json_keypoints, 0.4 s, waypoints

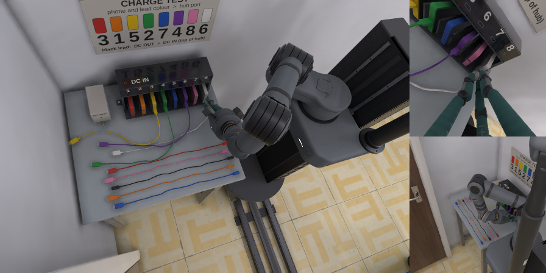R 357 -178 65, -1 -82 -58, 0 -58 82, 15. Base. Camera 678 267 960, -27 -32 -91, -94 30 17
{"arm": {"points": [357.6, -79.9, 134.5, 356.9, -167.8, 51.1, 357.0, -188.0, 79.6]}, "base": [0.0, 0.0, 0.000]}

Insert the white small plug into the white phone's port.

{"arm": {"points": [357.7, -89.3, 134.4, 357.2, -181.6, 57.1, 357.2, -193.1, 73.4]}, "base": [-0.1, 0.2, 0.000]}
